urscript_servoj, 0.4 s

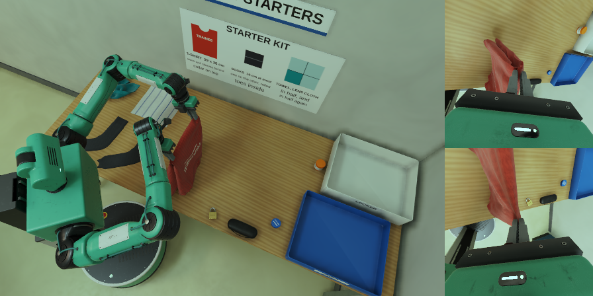R joints 123 10 -93 101 105 -100 37, 491 29 1206, 29 -22 -93, 73 -58 37, 2. L joints 110 46 -87 96 101 -84 103, 641 207 1206, 29 -24 -93, 72 -58 37, 7. Torso joints 634. Base. Camera 508 -555 2303, 17 45 -88, 95 -30 3
servoj([2.1438, 0.1679, -1.6146, 1.7584, 1.8267, -1.7448, 0.6393]) # right
rq_move(250) # right
servoj([1.9270, 0.8044, -1.5216, 1.6730, 1.7685, -1.4690, 1.7962]) # left
rq_move(239) # left
set_torso([0.634])
set_base([0.000, 0.000, 0.0000])

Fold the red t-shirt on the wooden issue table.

servoj([2.2525, 0.1464, -1.6311, 1.7165, 1.8879, -1.7700, 0.6072]) # right
rq_move(248) # right
servoj([1.9690, 0.8102, -1.4830, 1.6563, 1.7980, -1.4826, 1.7828]) # left
rq_move(243) # left
set_torso([0.635])
set_base([0.000, 0.000, 0.0001])
